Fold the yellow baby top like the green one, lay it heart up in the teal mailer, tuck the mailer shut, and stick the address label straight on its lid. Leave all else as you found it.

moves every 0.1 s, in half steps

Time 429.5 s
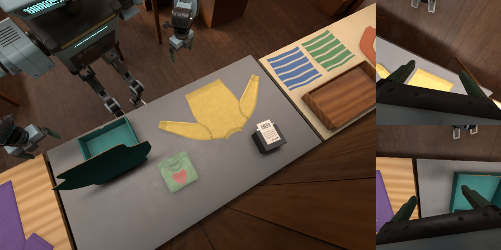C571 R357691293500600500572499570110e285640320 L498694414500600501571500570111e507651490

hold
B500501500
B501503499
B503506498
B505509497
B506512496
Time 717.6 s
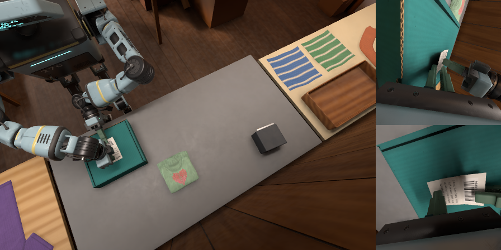C571 R417717284507600497455506589000e339650302 L410715302543545422522411460011e455660365

L498496506
L494492513
L489490520
L489488522500500500504
L493486521502500501500
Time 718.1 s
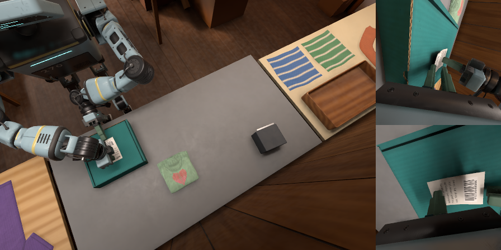C571 R417717284507600497455506589000e339650302 L408712306543545422522411460015e455659365

L500484519503502503505
L508480520505502504500
L516478522506502502503
L522480524506502502500
L524484523506502502500e533478528
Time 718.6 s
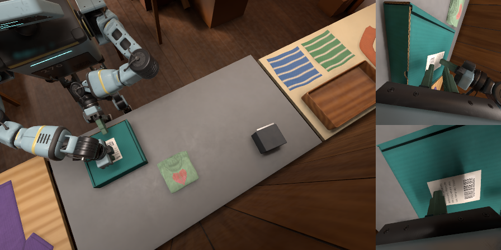C571 R417717284507600497455506589000e339650302 L412707312540550423523413455023e461656369

R500508500 L527486521505502504500e530476529
L529488520507502504504
R500506500 L536490518508502503500
L541490516506504502500
L541492516505504504500
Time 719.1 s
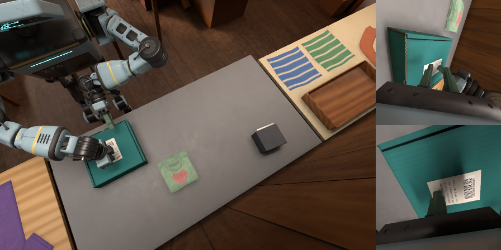C571 R417717284507600497455506589000e339650302 L421704317536555425524417450027e470651379

L543492516505502504504
L544492514508502503500
L544494514508502503500e532484555
L544494514506502502500e530482554
L544494514506502502503
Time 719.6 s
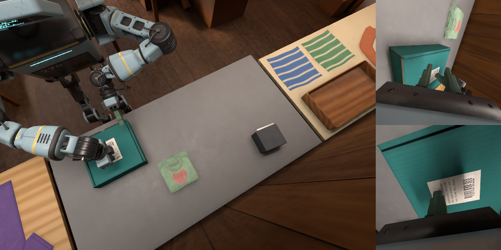C571 R417717284507600497455506589000e339650302 L432702322533561428525420445034e480647394

L542496514506502502500
R500508500 L540494511505502504500
R500506500 L540496511505504504500
L540496511506504502503
L539496511506502502500
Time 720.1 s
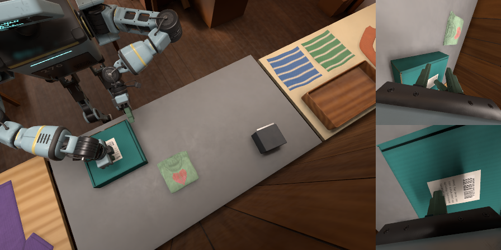C571 R417717284507600497455506589000e339650302 L443701325529565430526424440037e486646409

L537496508506502502500
L537498508504502501500
L535498508504502501500
L534498507504502501500e506492538
L532498506504502501503
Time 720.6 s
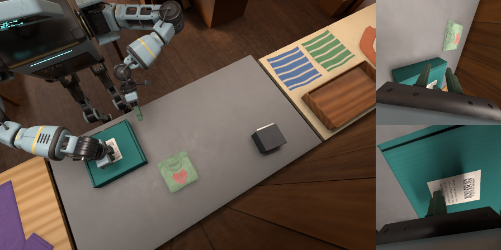C571 R417717284507600497455506589000e339650302 L453700328527568432525427437037e488646420

L530498506504500501500
L528500505504500501500
L524500504504502501500
L520500503
L514500503502500501500
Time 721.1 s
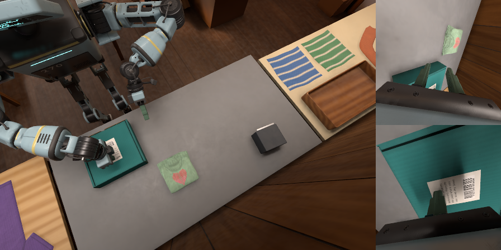C571 R417717284507600497455506589000e339650302 L459700329526570434526429434040e489646427

hold
hold
hold
R500500500
R500498500502500501500
R498494506
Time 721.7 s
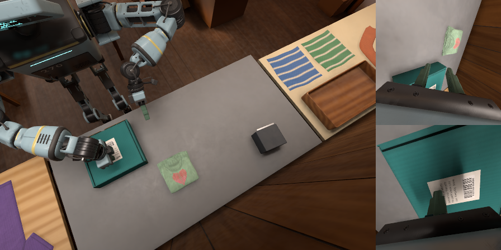C571 R417717284507600498455505589000e339650302 L460700329526571434526429434040e489646428

R493490515
R489490520
R489494522
R488500523
R488506523
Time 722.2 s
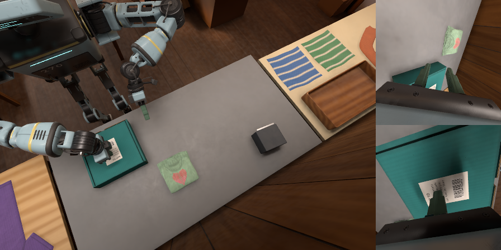C571 R414716290507600498455505589000e336648300 L460700329526571434526429434040e489646428

R489508520
R491510516
R495510509
R499508504
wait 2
R500504500
R500506500
hold
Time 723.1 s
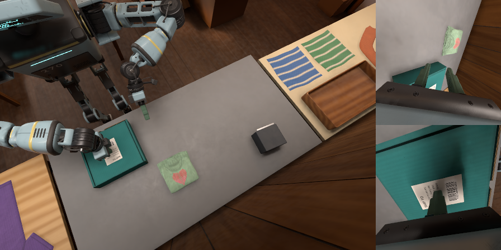C571 R413718292507600498455505589000e334648299 L460700329526571434526429434040e489646428

R500508500
hold
L501500498
hold
hold
R500506500
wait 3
R500500500
R499498502501500498500
R497494508
R494490513
R490490518
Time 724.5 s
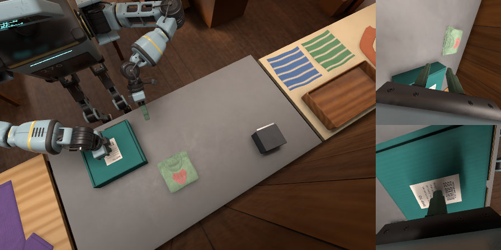C571 R412717294508600498455505589000e333647298 L460700329526571434526429434040e489646427

R486494523
R487500525
R487504525502500501500
R489508522
R492510516
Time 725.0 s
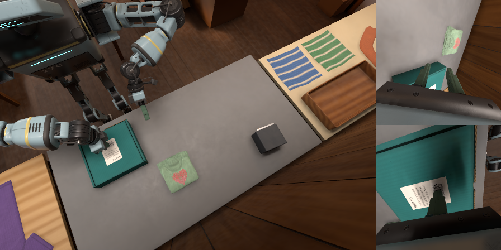C571 R409717300508600498455505589000e330645297 L460700329526571434526429434040e489646427

R494510511
R499508504
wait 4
R500504500
hold
R500506500
hold
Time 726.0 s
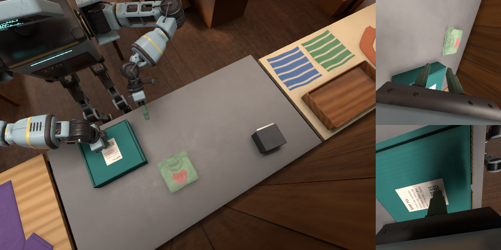C571 R408718301507600498455505589000e330646297 L460700329526571434526429434040e489646427

hold
hold
R500508500
hold
R500506500
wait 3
R500490500
R500480500500500500508
R497470497500504500500
R491468495500508500515
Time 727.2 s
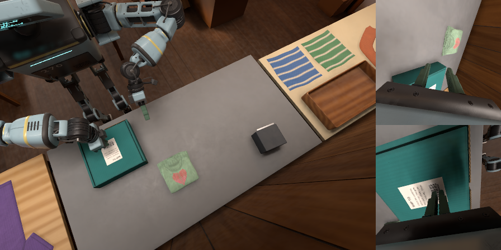C571 R408715301507600498456505590006e329644297 L460700329526571434526429434040e489646427

R482462490499510497500
R472460489499512497510
R463462485500514500500e460468493
R458466482500514500503
R458472482500514500500
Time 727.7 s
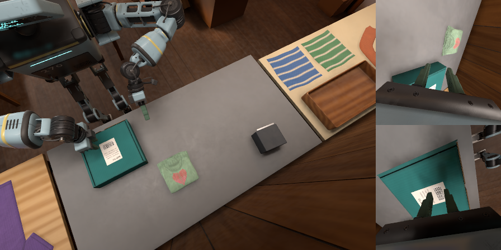C571 R400705298508600497466506594028e320637295 L460700329526571434526429434040e489646427

R457476484501516498504
R455478483499516497500
R453478482499516497504
R451478482501518498500e448480498
R451480482501518498503
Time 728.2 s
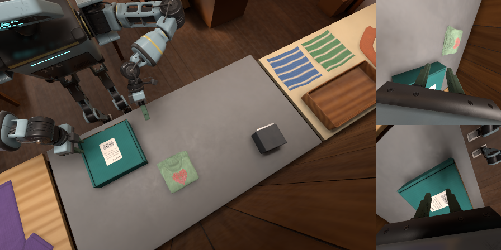C571 R388699293510599495481507598036e306633293 L460700329526571434526429434040e489646428

R449482481501516498500
R447486482501516498504
R447486482499516497500
R447488482499516497503
R449490483501516498500
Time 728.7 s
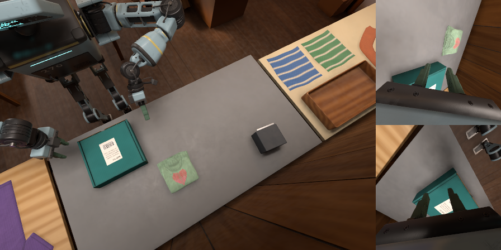C571 R374695288512599493497508600046e290632293 L460700329526571434526429434040e489646428

R451492484501514498500e451494507
R454496485501512498500
R456496486501512498504
R460498487500510500500
R466498489500508500500
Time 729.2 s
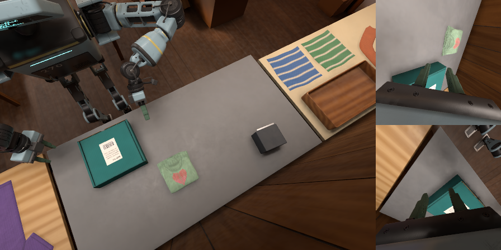C571 R361693284513599492508507599050e278632295 L460700329526571434526429434040e489646427

R481500494500506500500
hold
hold
hold
hold
